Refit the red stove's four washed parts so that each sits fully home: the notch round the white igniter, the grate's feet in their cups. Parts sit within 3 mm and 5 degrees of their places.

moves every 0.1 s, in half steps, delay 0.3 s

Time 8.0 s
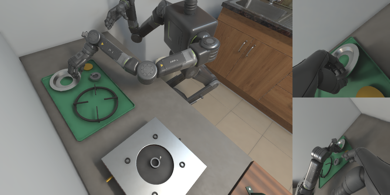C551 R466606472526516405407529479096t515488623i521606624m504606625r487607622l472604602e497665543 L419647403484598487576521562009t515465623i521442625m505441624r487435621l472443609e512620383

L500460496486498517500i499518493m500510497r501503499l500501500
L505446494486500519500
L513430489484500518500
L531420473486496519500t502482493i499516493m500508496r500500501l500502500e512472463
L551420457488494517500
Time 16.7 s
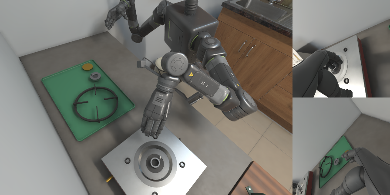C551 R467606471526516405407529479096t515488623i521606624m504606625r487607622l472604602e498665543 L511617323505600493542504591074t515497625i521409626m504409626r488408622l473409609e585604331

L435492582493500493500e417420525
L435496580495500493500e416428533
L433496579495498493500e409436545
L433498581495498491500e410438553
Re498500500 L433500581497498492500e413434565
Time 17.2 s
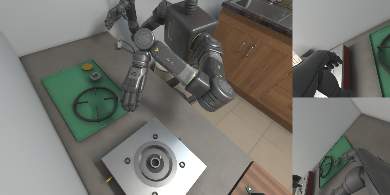C551 R467606471526516405407529479096t515488623i521606624m504606625r487607622l472604602e497665543 L491616346513598485541508591074t515498625i521409626m504408626r488408622l473410609e561587336

L435502580497498492500e418436576
L435502580495500491500e421440586
L435504580497500494500e426446595
L433508579497498494500e428452607
L436510578497498492500e428478607
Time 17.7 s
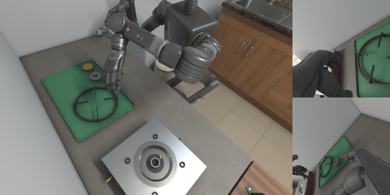C551 R466606471526516405407529479096t515488623i521606624m504606625r487607622l472604602e498664543 L474616365521596481540509591074t515498625i521409626m504408626r488408622l473410609e538570355

L436516578499498492500e429506603
L436524574499498492500e432534595
Re500500500 L438530572501498492500e432562589
L445540567503496492500e435586584
L456550552505496492500e450588571
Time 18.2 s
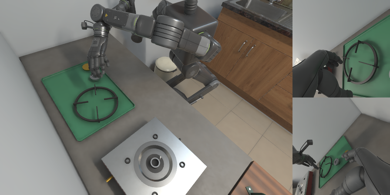C551 R466606472526516405407529479096t515488623i521606624m504606625r487607622l472604602e497665543 L456620387529593479539508592074t515498625i521409626m504408626r488408622l473410609e518567383

L470556535505496494500e468574557
L484546516506496497500e482552534
L495530506
L502514498502498500500
L502504498
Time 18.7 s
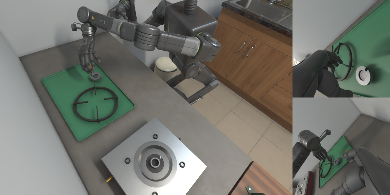C551 R466606472526516405407529479096t515488623i521606624m504606625r487607622l472604602e497665543 L443633401537591484536502593074t515498625i521409626m504408626r488408622l473410609e507586400

hold
hold
hold
hold
L504498496
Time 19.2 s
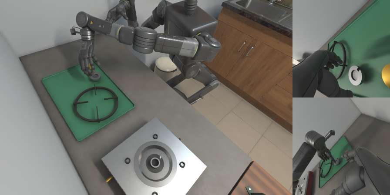C551 R466606472526516405407529479096t515488623i521606624m504606625r487607622l472604602e497665543 L443636402538591486535500594074t515498625i521409626m504408626r488408622l473410609e506588401

L506498497
hold
hold
L502496498
hold
Lm500501500
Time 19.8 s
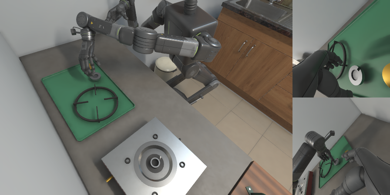C551 R466606472526516405407529479096t515488623i521606624m504606625r487607622l472604602e497665543 L443636401538591486535500594074t515498625i521409626m504408626r488408622l473410609e507588400

Lt500503500i498496500m500513497r500507499l500498499
Lt500508500i496491500m500535482r500529491l502516502
Lt501512499i495489499m501542463r501548468l506543489
Lt501511498i496491498m502532454r502542454l506549464
Lr502520456l502530449
Lt500503499r501505479l500506462
Ll499498484
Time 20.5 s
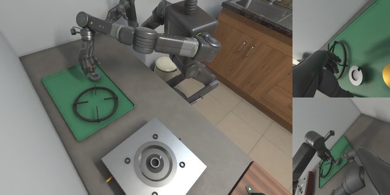C551 R466606472526516405407529479096t515488623i521606624m504606625r487607622l472604602e497665543 L443636401538591486535500594070t515508624i517398625m505449598r489449601l478445608e507588400

Lr500500498l501500498
Lr500500498l501499499
Lr500500498
Lr500500498l500499499
Ll500500499
hold
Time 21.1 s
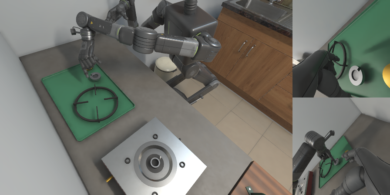C551 R466606472526516405407529479096t515488623i521606624m504606625r487607622l472604602e497665543 L443636401538591486535500594072t515512623i515395624m506457575r490460567l479461559e507588400

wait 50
L502508498t500491502i500503501
L502518498t500485502i500509502
L502530498502500500500t500484501i500511501
L502536498t500489500i500512500
L504536498t500497500i500509500e496532498
L504530498t500496500
L504524500t500493500i500506500
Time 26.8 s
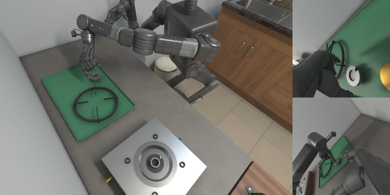C551 R466606472526516405407529479096t515488623i521606624m504606625r487607622l472604602e497665543 L443641401538591486535500594051t515497625i515405626m506457575r490460567l479461559e506591399

L502518500t500496500
L502508500500502500500t500496500i500504500
Lt500497500i500505500
L504498498500500500500i500505500
Lt500497500i500505500
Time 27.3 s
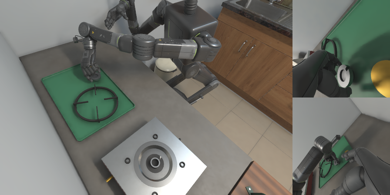C551 R466606472526516405407529479096t515488623i521606624m504606625r487607622l472604602e498665543 L443648401538591486535500594039t515490625i515416625m506457575r490460567l479461559e506596399

L502498498t500499500i500502500r500499499
Lt500492499i500509499m500500498r500499498l500500498
Lt501485498i501515498m501500497r500500497
Lt501483498i501517498m501500497r500500497l501500497
L504494498t501481497i502518497m500500497r500500497
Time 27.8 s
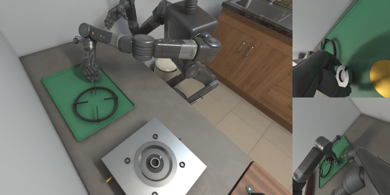C551 R466606472526516405407529479096t515488623i521606624m504606625r487607622l472604602e498665543 L443648401538591486535500594034t515488624i515420625m506457574r490460565l479461558e506596399

L504480498i502519497m500500497r500500497l501499497
L502462498m500500497r500500497
L504440496498504502500m500500497r500500497l500500498
L511424491494510503500m500500497r500500497l500500498
L523420472492520503500e522442446
L535428453492528503500m500500497r500499497l500499498e537434419
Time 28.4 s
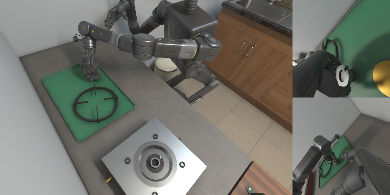C551 R466606472526516405407529479096t515488623i521606624m504606625r487607622l472604602e498665543 L443643401538591486536500593033t515486624i515420625m506457569r490460561l479460555e506592398

L542444442494534503500e548444405
L546458441496536502500e554462403
L546472441498536502500m500499498r500499499l500499499e560476404
L546476441500536502500e568476409
L547480439498536502500
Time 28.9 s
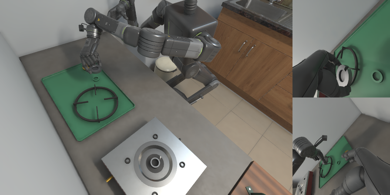C551 R466606472526516405407529479096t515488623i521606624m504606625r487607622l472604602e498665543 L450625390529591471557508582033t515486624i515420625m506457565r490459557l479460552e517578376

L547480437498538502500m500499499r499498499
L549486437500536500500
L549488437500536500500
L547490437500536500500
L547492437500536500500e603516436
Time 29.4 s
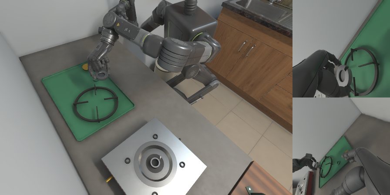C551 R466606472526516405407529479096t515488623i521606624m504606625r487607622l472604602e497665543 L462620373516591461581510557034t515486624i515421625m506455563r490458556l478459551e538575353

L547492437500536502500e609522443
L549494437500536502500e607530453
L549496435502536500500e611534461
L547496435502536500500e610534471
L547498435500538500500
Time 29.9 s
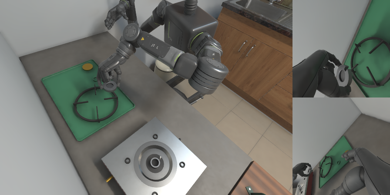C551 R467606472526516405407529479096t515488623i521606624m504606625r487607622l472604602e498665543 L474618356501591458596511526034t515486624i515421625m506455562r490457556l478459551e566580337

L547498435500538500500
L547498435500536498500
L547498435498536498500
L547498435498538500500
L547498435500538500500
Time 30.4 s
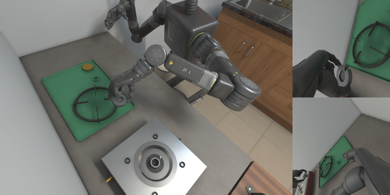C551 R467606471526516405407529479096t515488623i521606624m504606625r487607622l472604602e497665543 L487618338487591461599511492034t515486624i515421625m506455562r490457556l478459551e593590332

L547500433500538500500
L547500435498538500500
L547502435498538498500
L545500434498538498500
L547502435498538498500
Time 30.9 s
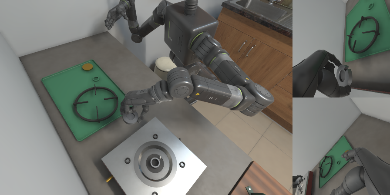C551 R467606471526516405407529479096t515488623i521606624m504606625r487607622l472604602e497665543 L500619318474591468589511456034t515486624i515421625m506455562r490457556l478459551e606597334

L547504435496538498500
L547506433496536498500e473488493
L545508434496536496500e461484492
L542510440494532495500e455484491
L535514449490528495500e456488495
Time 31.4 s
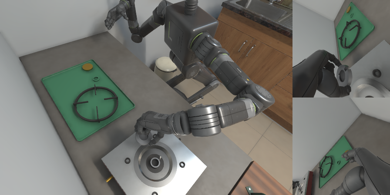C551 R467606471526517405407529479096t515488623i521606624m504606625r487607622l472604602e498665543 L513621300466591478569508428034t515486624i515421625m506455562r490457556l478459551e604596333

L524516466490518495500
L514516483493508493500
L507510493494502495500
hold
L502496502
